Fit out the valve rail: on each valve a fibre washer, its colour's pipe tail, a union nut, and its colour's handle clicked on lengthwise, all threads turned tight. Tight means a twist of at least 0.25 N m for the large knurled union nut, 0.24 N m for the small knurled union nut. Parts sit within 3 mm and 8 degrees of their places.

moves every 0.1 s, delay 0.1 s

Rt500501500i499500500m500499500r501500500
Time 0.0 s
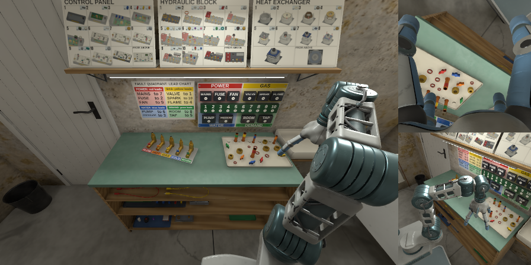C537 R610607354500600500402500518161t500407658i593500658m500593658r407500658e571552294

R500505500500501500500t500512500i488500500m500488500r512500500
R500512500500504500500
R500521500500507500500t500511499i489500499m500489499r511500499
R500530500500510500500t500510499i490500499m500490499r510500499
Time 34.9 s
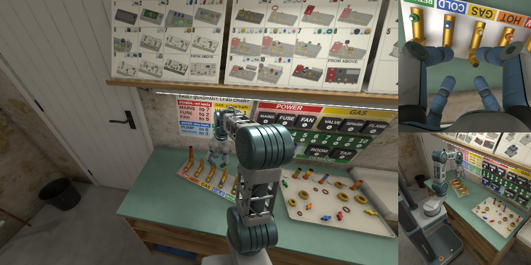C537 R529644378500600501452500588052t500464658i535500657m500535657r465500658e537555311

R551510487499496500500
R552509487500496500500
R551509487500497499500
R552509487500497499500
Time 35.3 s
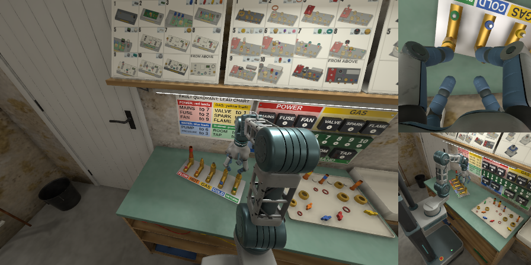C537 R551648373499600500448500585052t500464658i535500657m500535657r465500658e547553308

R551510488500496500500
R552510487500496500500
R551510487500497499500
R551509487500497499500
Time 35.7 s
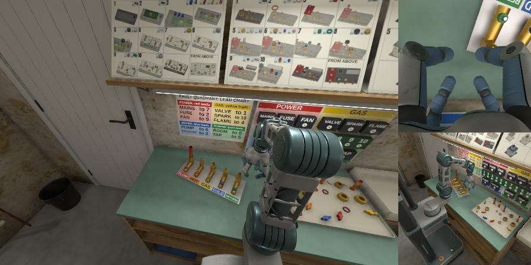C537 R573652368500600500443500582052t500464658i535500657m500535657r465500658e556553306

R551509487500496500500
R552509487500496500500
R552510487500497499500
R551510487500497499500
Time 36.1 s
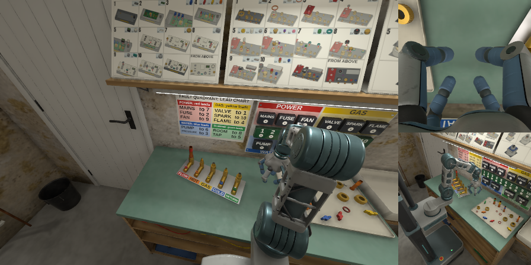C537 R594656363500600500438499579052t500464658i535500657m500535657r465500658e567554307

R551509487500496500500
R552509487500496500500
R551510487500497499500
R551510487500497499500
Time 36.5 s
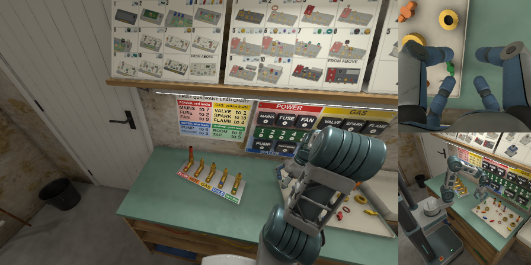C537 R616661357499600500434500575052t500464658i535500657m500535657r465500658e580556308

R550510487500497499500
R545513489500497500500
R536516491500497500500
R521517495
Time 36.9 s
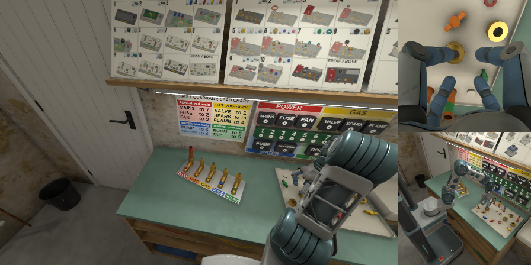C537 R636666353499600500431500572052t500464658i535500657m500535657r465500658e593560310

R507516498
R499510500
hold
R500500500
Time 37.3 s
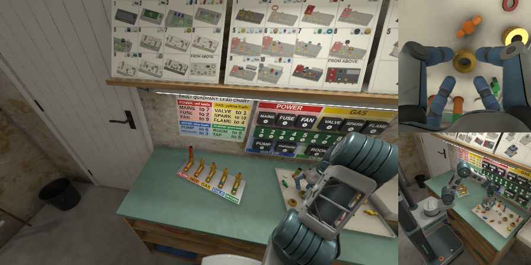C537 R640671352499600500430500571052t500464658i535500657m500535657r465500658e599563311

hold
R500501500
R500506500
R500512501
R500515501
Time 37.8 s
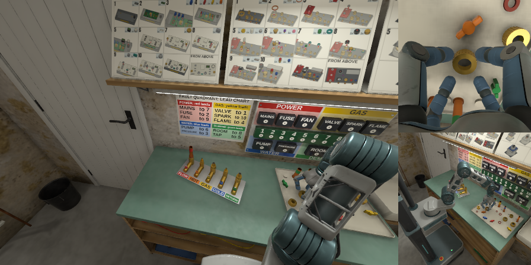C537 R640673352500600500430500572052t500464658i535500657m500535657r465500658e599563312

R500514500
R500508500
R500503500
R500500500
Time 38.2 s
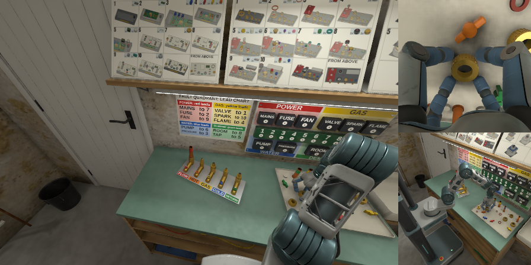C537 R640678352500600500430500572052t500464658i535500657m500535657r465500658e601565314

Rt500506500i495500500m500495500r506500500
hold
Rt500506500i495500500
Rt500506500i495500500m500495500r506500500
Rt500506500i495500500m500495500r506500500
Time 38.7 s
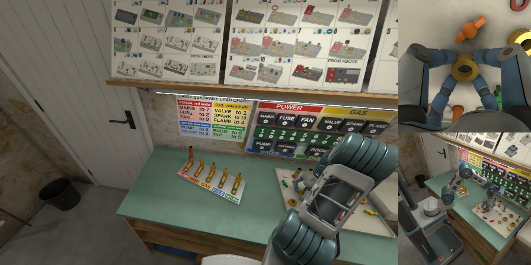C537 R640678352500600500430500572042t500470658i531500657m500531657r470500658e601565314

Rt500500499i498500500r506500500
Rt500505498i494500498m500495498r506500498
Rt500510495i485500494m500486494r514500493
Rt500516493i477500489m500478489r522500488
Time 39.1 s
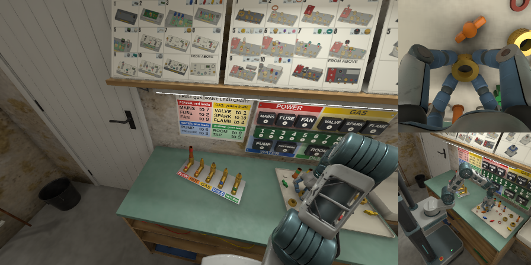C537 R640678352500600500430500571038t500472658i529500658m500529658r473500658e601565314

Rt500516493i476500489m500477489r523500488
Ri477500489r522500489
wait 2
R500492500
R497484501
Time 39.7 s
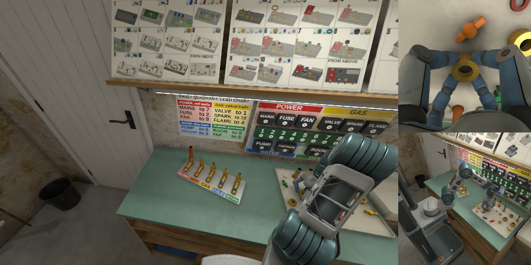C537 R640678352500600500430500572035t500474657i528500657m500528657r474500657e601565314

R483479506500502500500
R467480512500503500500
R456483516500504500500
R451486518500504500500
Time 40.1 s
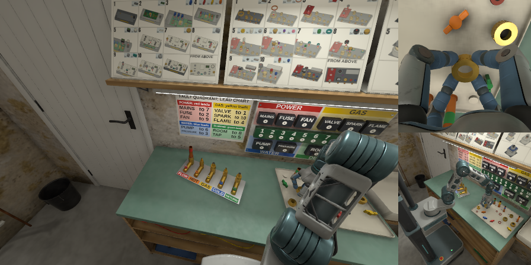C537 R635671354500600500431500573035t500474657i528500657m500528657r474500657e594561312

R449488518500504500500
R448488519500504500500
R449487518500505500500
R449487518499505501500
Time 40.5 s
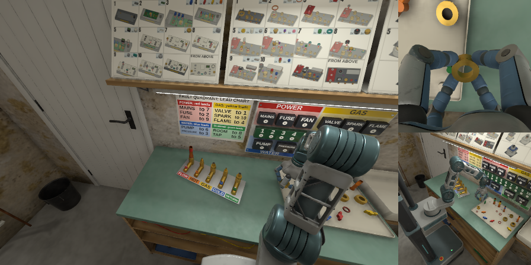C537 R612665362501600501436500577035t500474657i528500657m500528657r474500657e580557312

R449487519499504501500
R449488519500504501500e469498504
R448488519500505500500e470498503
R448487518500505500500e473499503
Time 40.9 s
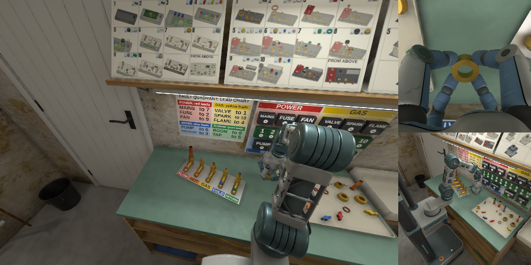C537 R590659369500600500442500581035t500474657i528500657m500528657r474500657e567556313

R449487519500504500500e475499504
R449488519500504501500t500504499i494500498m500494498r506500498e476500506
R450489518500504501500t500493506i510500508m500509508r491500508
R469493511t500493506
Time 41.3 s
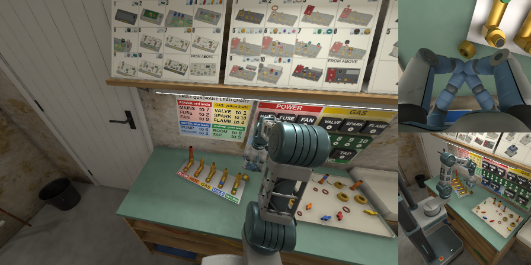C537 R568654377501600500448500585006t500487651i510500650m500511650r490500650e556555314

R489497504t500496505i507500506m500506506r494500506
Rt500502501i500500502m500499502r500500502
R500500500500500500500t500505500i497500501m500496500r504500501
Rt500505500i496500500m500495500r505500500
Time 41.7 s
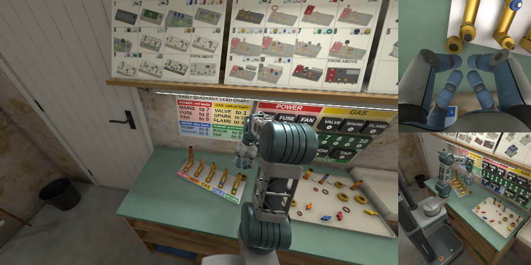C537 R560652380500600500450500586018t500482658i519500657m500519658r483500657e552555315

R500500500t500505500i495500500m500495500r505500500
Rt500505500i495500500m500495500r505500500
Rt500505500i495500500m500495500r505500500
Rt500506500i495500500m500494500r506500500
